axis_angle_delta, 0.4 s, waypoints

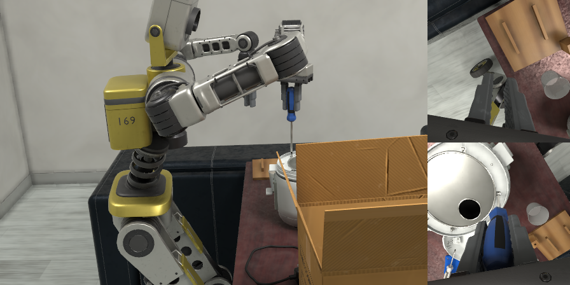R 379 42 325, -2 1 -100, -84 53 2, 24. L 291 391 243, -1 0 -100, 69 -73 0, 15. Base. Camera 128 -1618 817, 1 94 -33, 100 -4 -7

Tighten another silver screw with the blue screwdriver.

right position: 0.1 -0.2 0.0; rotation: 0.03 -0.01 1.00 51.4; gripper: 0.0
left position: 0.0 0.0 0.0
base: 0.0 0.0 0.0
